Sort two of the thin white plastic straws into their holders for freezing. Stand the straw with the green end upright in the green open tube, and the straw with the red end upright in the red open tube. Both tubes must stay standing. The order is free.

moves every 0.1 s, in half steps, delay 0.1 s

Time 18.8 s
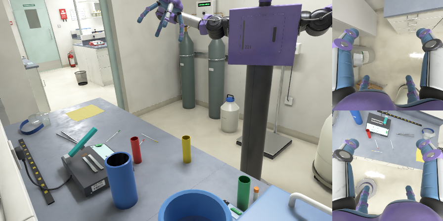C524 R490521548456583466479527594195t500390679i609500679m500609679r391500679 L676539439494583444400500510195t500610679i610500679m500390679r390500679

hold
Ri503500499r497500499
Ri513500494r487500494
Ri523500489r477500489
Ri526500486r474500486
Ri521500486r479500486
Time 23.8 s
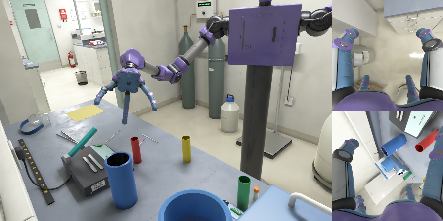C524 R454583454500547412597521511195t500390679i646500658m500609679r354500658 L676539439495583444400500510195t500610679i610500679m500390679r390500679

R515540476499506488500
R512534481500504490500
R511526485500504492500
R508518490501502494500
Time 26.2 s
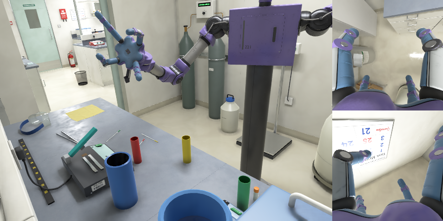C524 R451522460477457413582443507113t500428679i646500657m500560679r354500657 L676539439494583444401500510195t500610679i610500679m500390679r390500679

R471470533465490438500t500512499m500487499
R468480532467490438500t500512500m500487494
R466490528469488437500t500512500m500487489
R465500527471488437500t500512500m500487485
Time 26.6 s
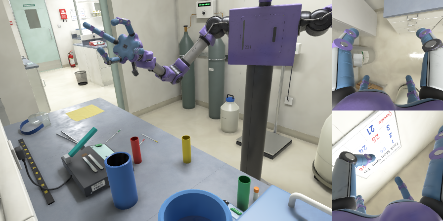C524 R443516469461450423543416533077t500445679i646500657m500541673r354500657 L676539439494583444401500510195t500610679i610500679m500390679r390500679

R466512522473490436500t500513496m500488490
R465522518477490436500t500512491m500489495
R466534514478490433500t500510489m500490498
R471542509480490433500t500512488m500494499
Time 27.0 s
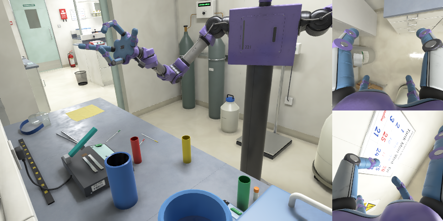C524 R436520473447457427503413549049t500459672i646500657m500529663r354500657 L676539439494583444401500510195t500610679i610500679m500390679r390500679

R477552505482490432500t500512493m500495500
R482560502485490434500t500509496m500495500
R489568498487490433500t500505499
R497572495488490431500t500504500
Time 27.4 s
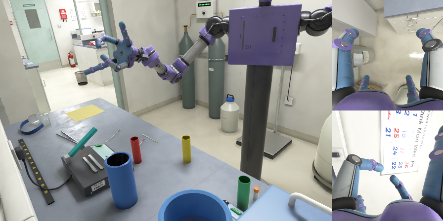C524 R431534474435480427455433559028t500473663i646500657m500521663r354500657 L676539439494583444401500510195t500610679i610500679m500390679r390500679

R506578492492490430500t500504500
R517584492496490429500t500506500
R531588491498490431500t500502499i499500500m500497499r501500500
R541590491502490430500t500503497i497500503m500494496r503500503
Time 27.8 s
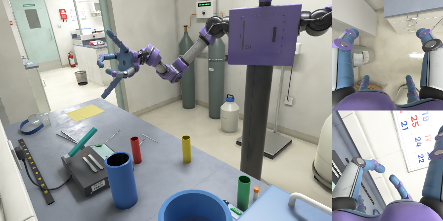C524 R434552472437509422425468557021t500479663i645500658m500520662r355500658 L676539439494583444400500510195t500610679i610500679m500390679r390500679

R549592491506490429500t500501499i500500499m500499499r500500499
R560592492509488430500t500503499i501500499m500497498r499500499
R571592498512488429500t500504499i495500504m500496498r505500504
R581590504517486430500i492500506m500496498r508500506
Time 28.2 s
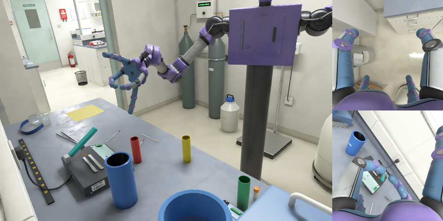C524 R447573470456540420414507551014t500482661i643500660m500515660r357500660 L676539439494583444400500510195t500610679i610500679m500390679r390500679

R591584512524486433500t500499502i503500497m500505503r497500497
R590576516525484439500m500506504
R560546511518488461500
R522518505509494484500
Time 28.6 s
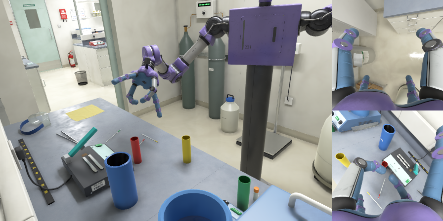C524 R464588473482562424418534547018t500481662i644500659m500518662r356500659 L676539439494583444400500510195t500610679i610500679m500390679r390500679

hold
hold
hold
hold
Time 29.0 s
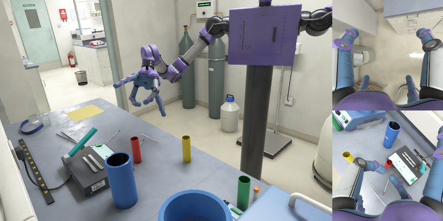C524 R466589473485564425419535546019t500481663i646500657m500519663r354500657 L676539439494583444401500510195t500610679i610500679m500390679r390500679

R535534517515492478500
R561568535535484463500
R525590554551484480500
R465600563559484507500
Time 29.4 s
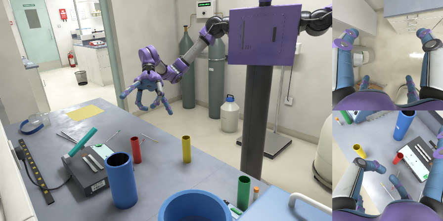C524 R473601480501579439421538548019t500481663i646500657m500519663r354500657 L676539439494583444400500510195t500610679i610500679m500390679r390500679

R430608563564482520500
R427608556566478520500
R445598537560478513500
R470582519550478505500
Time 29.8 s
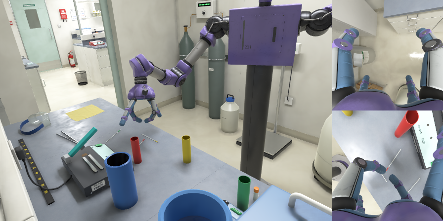C524 R461621492497596473412510546019t500481663i646500657m500519663r354500657 L676539439495583444400500510195t500610679i610500679m500390679r390500679

R491562506539482501500
R502542500529486500500
R505526497518490500500
R505514497510494500500
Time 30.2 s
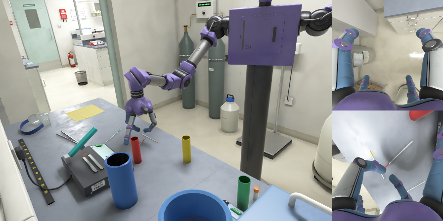C524 R459633494500600497407501536019t500481663i646500657m500519663r354500657 L676539439495583444400500510195t500610679i610500679m500390679r390500679

hold
R500502500
hold
hold
